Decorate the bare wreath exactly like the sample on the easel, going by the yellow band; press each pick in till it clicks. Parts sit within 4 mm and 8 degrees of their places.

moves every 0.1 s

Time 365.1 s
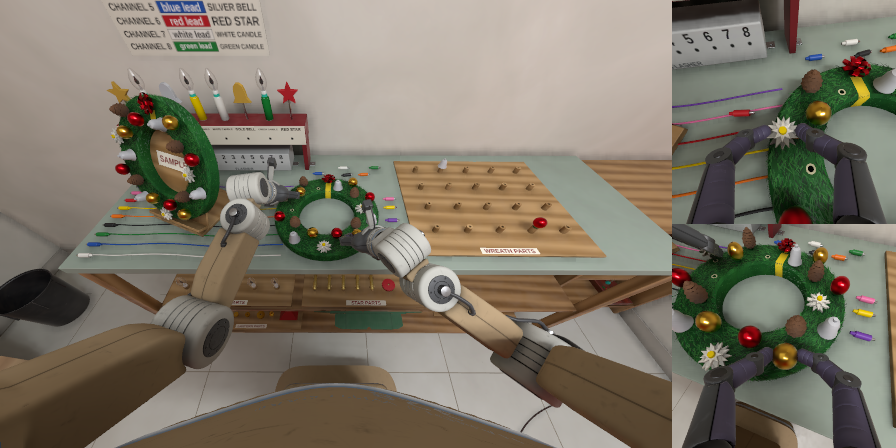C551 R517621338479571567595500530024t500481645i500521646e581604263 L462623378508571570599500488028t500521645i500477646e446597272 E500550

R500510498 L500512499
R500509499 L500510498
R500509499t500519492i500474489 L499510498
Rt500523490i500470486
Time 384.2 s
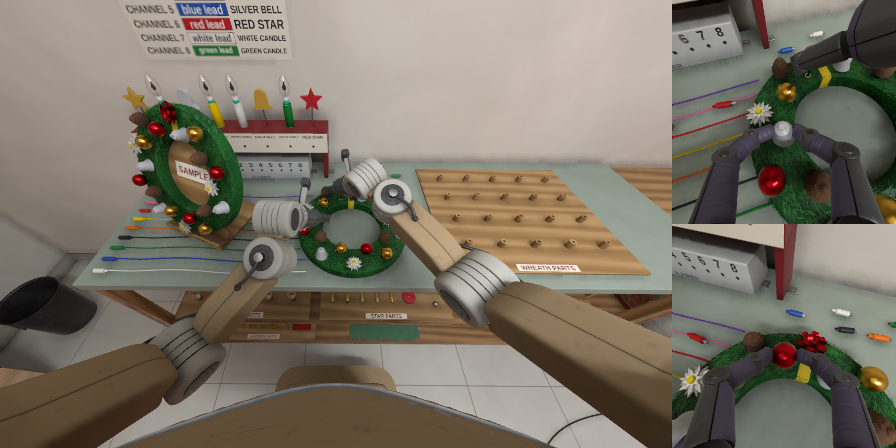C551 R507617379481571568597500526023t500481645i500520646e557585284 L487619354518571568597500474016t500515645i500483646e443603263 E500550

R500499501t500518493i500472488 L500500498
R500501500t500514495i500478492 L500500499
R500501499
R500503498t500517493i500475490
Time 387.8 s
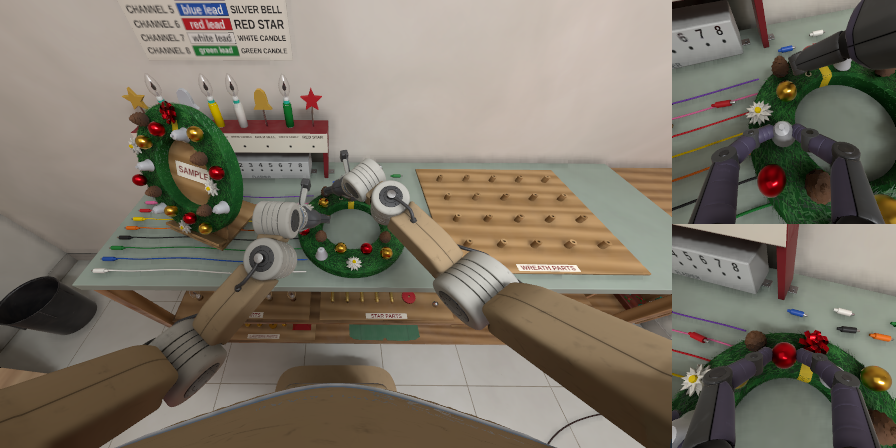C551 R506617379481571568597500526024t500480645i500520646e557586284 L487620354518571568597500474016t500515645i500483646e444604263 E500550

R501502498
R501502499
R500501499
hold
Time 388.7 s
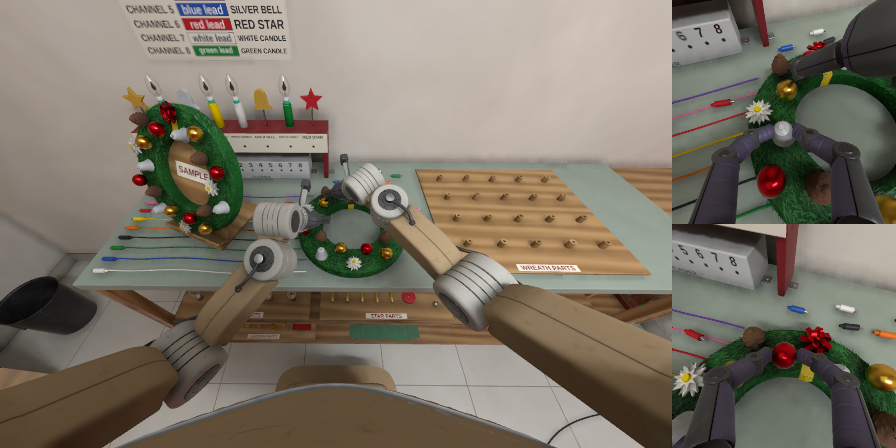C551 R506620379481571568597500526024t500480645i500520646e557586283 L487621354518571568597500474016t500515645i500483646e444604262 E500550

R500510498 L500512499
R500509498 L500510498
R501509498t500518493i500472488 L500509499
Rt500521491i500467485 L500509499
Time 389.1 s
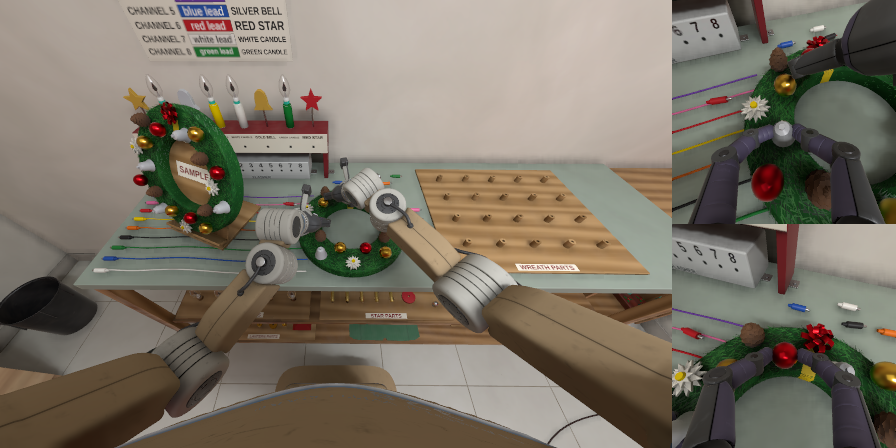C551 R506622380481570569597501526024t500481645i500521646e556587284 L487624355519570569597500474016t500515645i500483645e445605261 E500550

R501509499t500524489i500463481 Lt500471484i500546467
Rt500527487i500459477 L500509499t500469482i500545471
Rt500529484i500456473
R501509499t500531483i500454471
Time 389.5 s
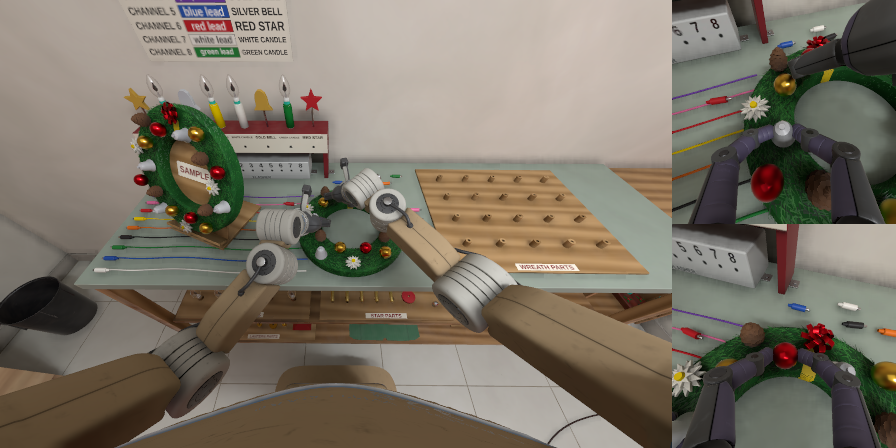C551 R506622380481569569597501526023t500482644i500521646e556586285 L488624355519570569597500474015t500515645i500483645e445605261 E500550

hold
R501509498t500530484
hold
Rt500529485i500455473 Lt500470483i500543473
R501507498t500514494i500476491 L499506499t500485493i500523490
R501504498t500499500i500500501 L499503499t500501500i500501500
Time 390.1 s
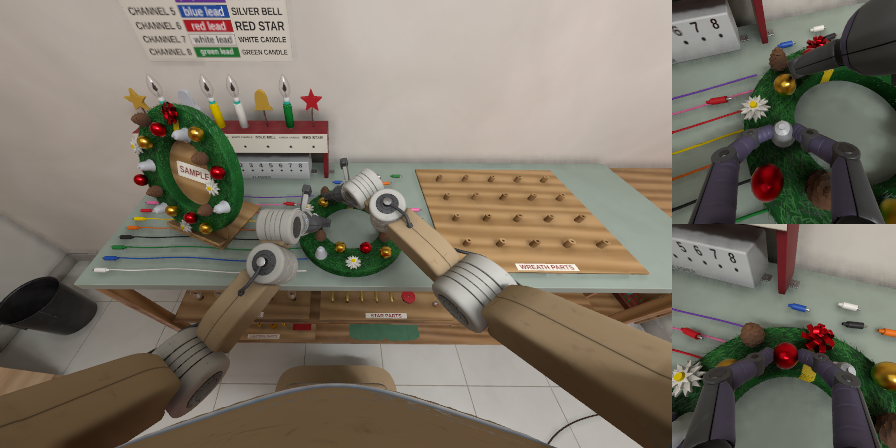C551 R506622380481569569597501526023t500482644i500521646e556586284 L487624355519570569596500474016t500515645i500483645e445605261 E500550

R501503499t500498500i500502500 L500502499t500502500i500498500
Rt500496500i500504500 L500501499t500504500i500496500
R500492499 L500493499t500507500i500493500
R500479497 L500482498t500509501i500492501
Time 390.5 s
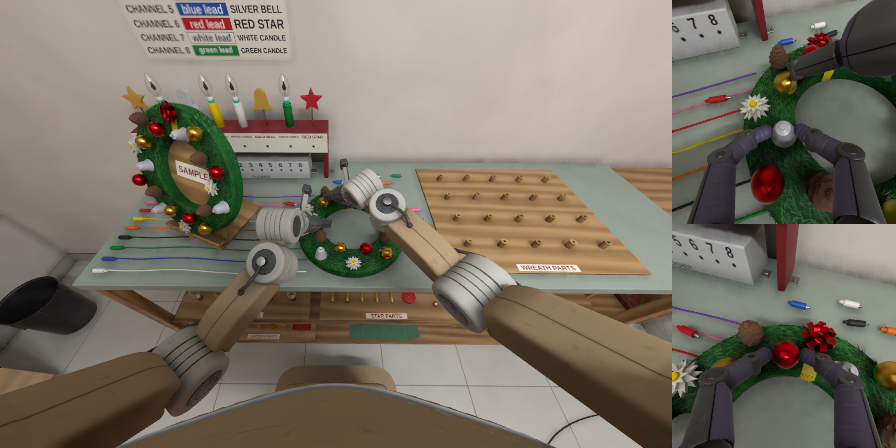C551 R506623379481571568597500526031t500478644i500525646e556586283 L487624354518571568597500474026t500521645i500479646e445604261 E500550

R501468497 L500470498t500506501i500495501
R501461498t500498501 L500462498i500498501
R500456500t500497501i500501500 L500456499
R500457499t500496501 L500457499
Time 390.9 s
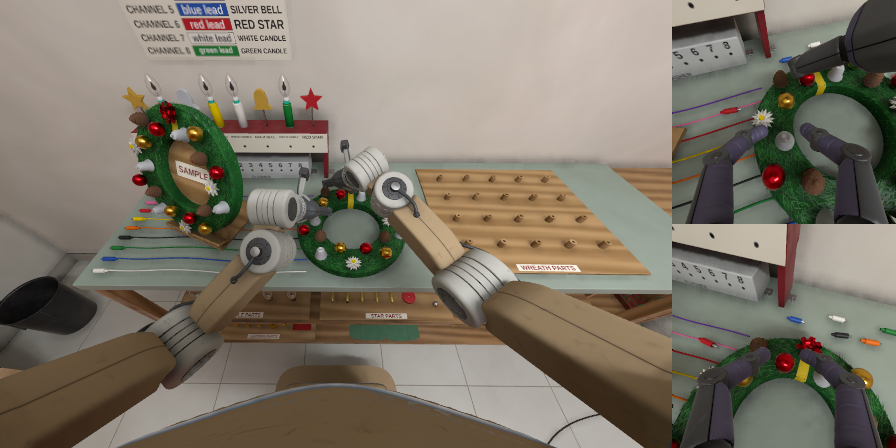C551 R506608379481570568597500526034t500475645i500526646e556584285 L487610354518571568597500474036t500527646i500474647e441600269 E500550

R502457496t500497501 L500456498
R505460489501500500500 L499457496
R511470478502500500500i500501500 L495465489501500500500
R520484464504500500500 L490477480503500499500
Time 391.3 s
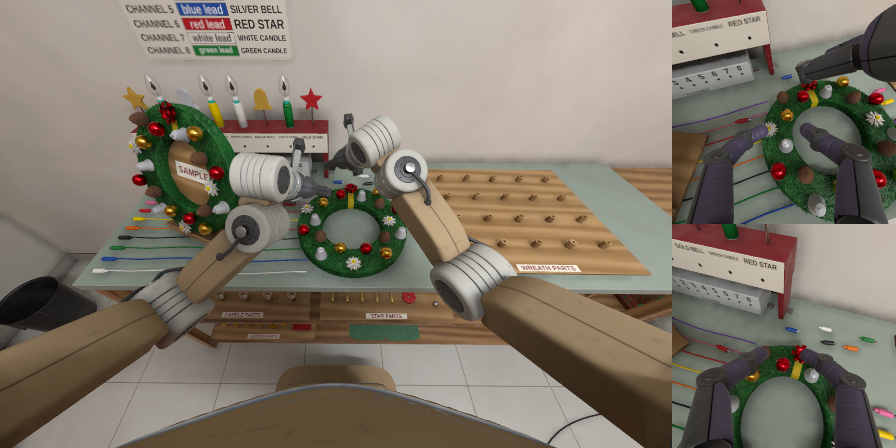C551 R508592374481569570596500526038t500472646i500527646e556584285 L486594352518570569597500474036t500527646i500474647e436592280 E500550

R524496457505500501500 L485489474505500498500
R524500456505500501500 L484496471505500498500
R520501463503500500500 L485500472504500499500
R515501471502500500500 L487500476503500499500
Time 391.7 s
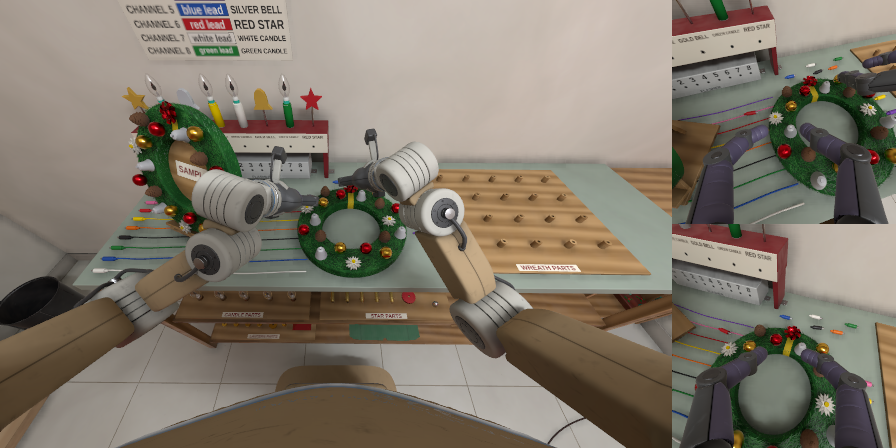C551 R518591358480564574596499527038t500472646i500527646e566596276 L480591342520565574597500474036t500527646i500474647e420591280 E500550

R509501483501500500500 L492500484502500499500
L497500492
R501500498500500500500 L500499497
R500499499
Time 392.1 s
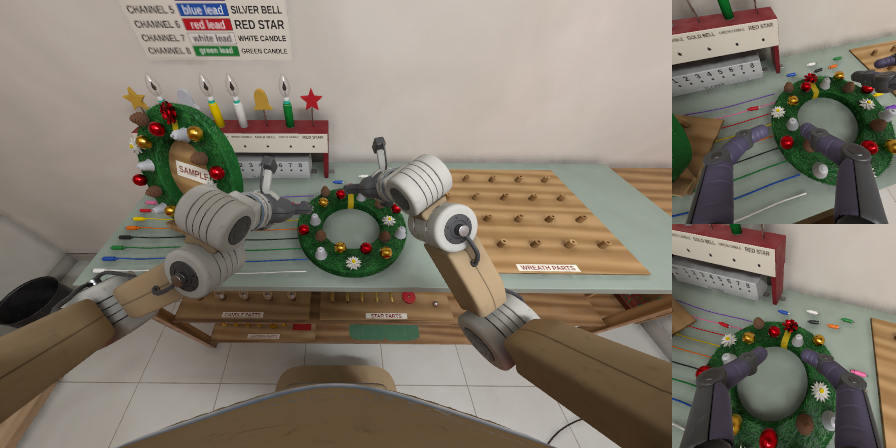C551 R520592354480563575596499527038t500472646i500527646e569598273 L478592338520563575597500474036t500527646i500474647e415591279 E500550

hold
hold
hold
hold
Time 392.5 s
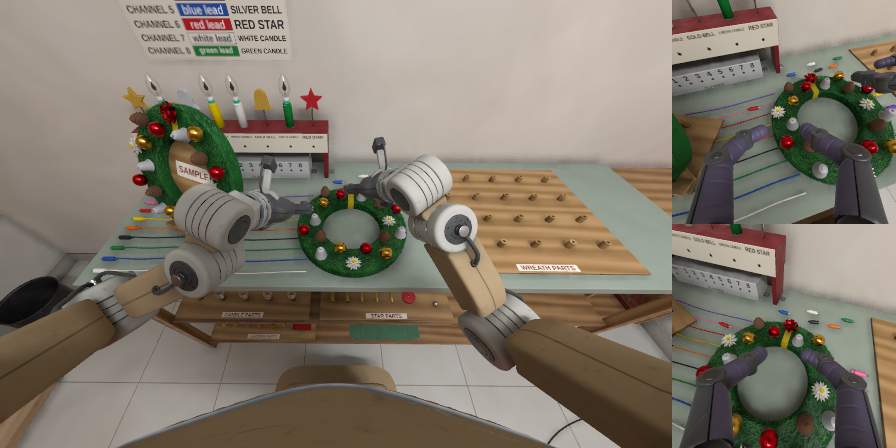C551 R520592354480563575596499527038t500472646i500527646e569598273 L478591338520563575597500474036t500527646i500474647e415591279 E500550

hold
hold
hold
hold
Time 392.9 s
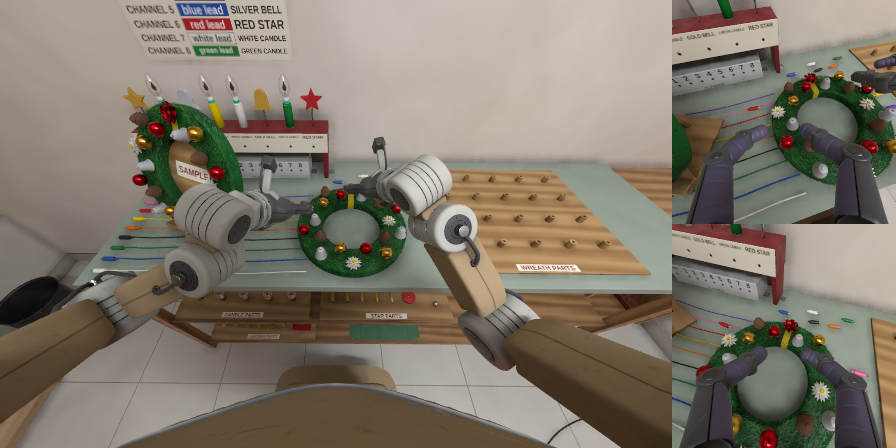C551 R520592354480563575596499527038t500472646i500527646e569598273 L478591338520563575597500474036t500527646i500474647e415591279 E500550

done
